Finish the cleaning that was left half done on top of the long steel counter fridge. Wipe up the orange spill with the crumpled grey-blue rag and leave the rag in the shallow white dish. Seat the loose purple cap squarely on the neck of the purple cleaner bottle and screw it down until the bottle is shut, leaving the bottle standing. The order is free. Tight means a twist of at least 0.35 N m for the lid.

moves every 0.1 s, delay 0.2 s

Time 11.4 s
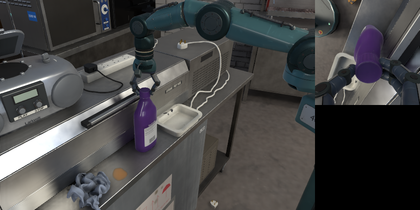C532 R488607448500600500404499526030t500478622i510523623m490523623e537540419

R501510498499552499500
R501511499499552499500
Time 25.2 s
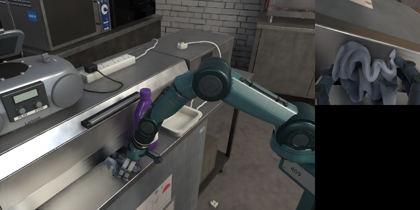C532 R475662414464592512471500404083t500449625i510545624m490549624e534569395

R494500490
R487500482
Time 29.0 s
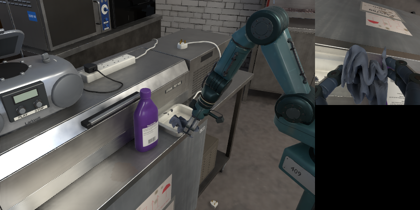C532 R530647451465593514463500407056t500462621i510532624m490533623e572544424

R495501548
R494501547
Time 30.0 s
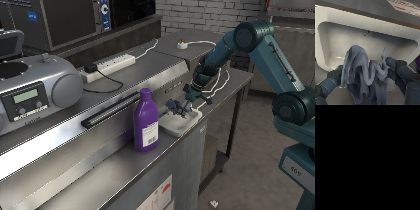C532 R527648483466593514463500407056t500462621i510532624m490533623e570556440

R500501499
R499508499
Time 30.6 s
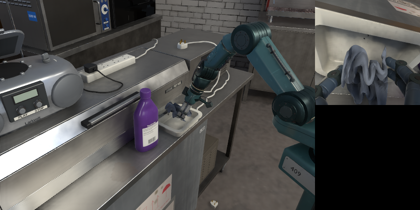C532 R526653483466593514463500407056t500462621i510532624m490533623e569558442

R499515499t500499500i500501500m500501500
R500509499t500498500i500502500m500502500
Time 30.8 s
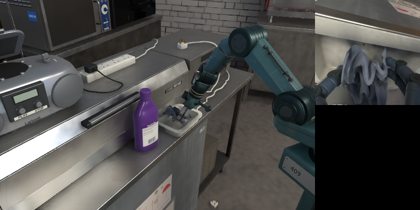C532 R526657483466593514463500407056t500462621i510532624m490534623e568561443

Rt500498500i500503500m500503500
Rt500497500i500503500m500503500
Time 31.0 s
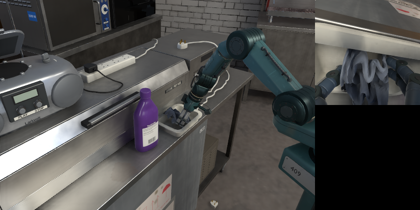C532 R526660483466593514463500407061t500459621i510534624m490535623e567563444

Rt500489500i500514499m500512500
Rt500480500i500522499m500519500
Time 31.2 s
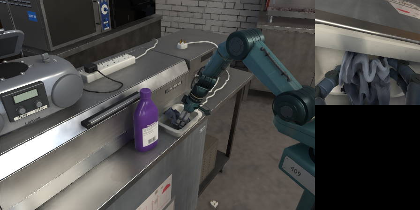C532 R526661483465593514463500407064t500458621i510536624m490537623e567563445

Rt500484501i500518499m500517500
Ri500509499m500515498
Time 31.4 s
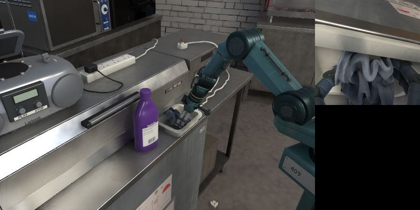C532 R526661483465593514463500407077t500451621i510543624m490544623e567563445

R499500499t500499500m500505499
Rm500499500
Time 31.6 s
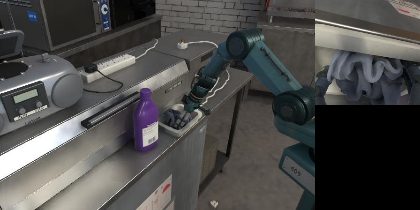C532 R526661483465593514463500407102t500439622i510556624m490556623e567563445

Rt500502500
Rt500502500m500497501
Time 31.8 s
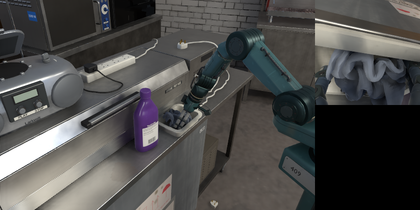C532 R526661483465593514463500407105t500439622i510557623m490560622e567564445

R501499499m500497501
Rt500495498i500510498m500506499
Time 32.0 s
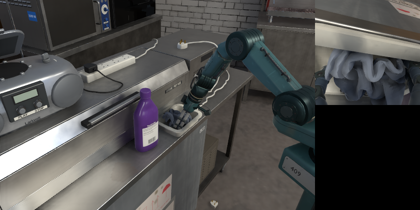C532 R525661483465593514463500407104t500440622i510557623m490559622e567564445

Rt500487494i500517494m500514495
Rt500486493i500514494m500514494
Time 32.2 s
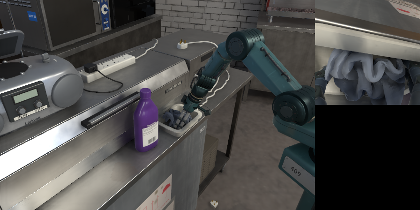C532 R526661483465593514463500407105t500439621i510558623m490560622e567564445

Rt500492497i500506497m500507497
Rt500499500i500501499m500501499
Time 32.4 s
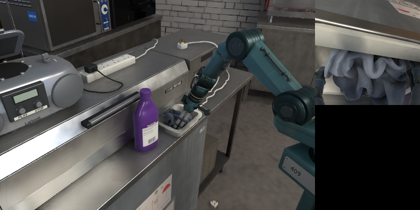C532 R526661483465593514463500407106t500432618i510569620m490568620e567564445

Ri500499500
hold
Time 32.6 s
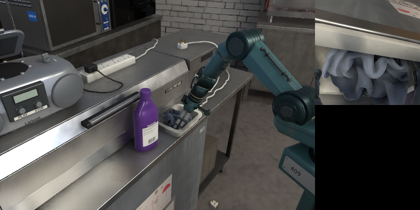C532 R526661483465593514463500407106t500426616i510572618m490573618e567563445

hold
R500498499t500498499i500502499m500502499
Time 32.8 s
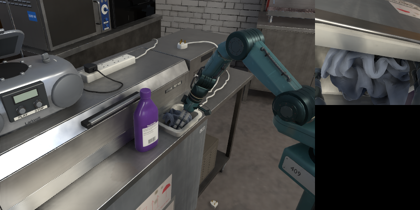C532 R526661483465593514463500407106t500428617i510571618m490571618e567563445

R500494499
R501491499t500490493i500510493m500510493
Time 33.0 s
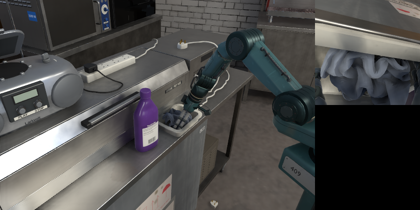C532 R526661483465593514463500407106t500428617i510571618m490571618e567564445

R501489498t500490493i500511493m500510493
R500485498t500492494i500509494
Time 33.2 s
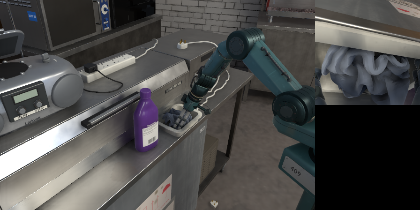C532 R526659483465593514463500407106t500426616i510573617m490573617e567563444

R501481499
R502476498
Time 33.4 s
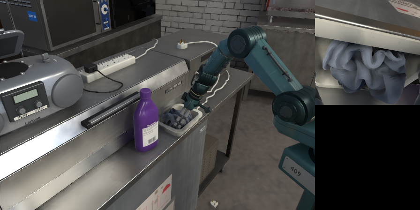C532 R526657482465593514463500407106t500419611i510581612m490580612e567561444

R503470497m500501499
R504466496
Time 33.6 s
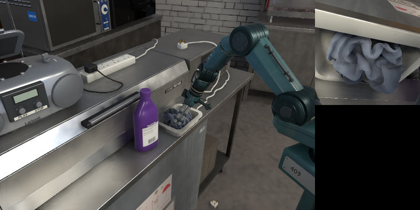C532 R526652483465593514463500407106t500417609i510583611m490582611e568559442

R506463495
R507466494
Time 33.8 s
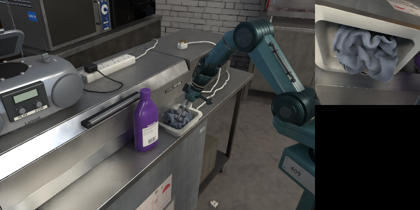C532 R526646482465593514463500407106t500417609i510583611m490582610e570555439

R506471495
R504481496
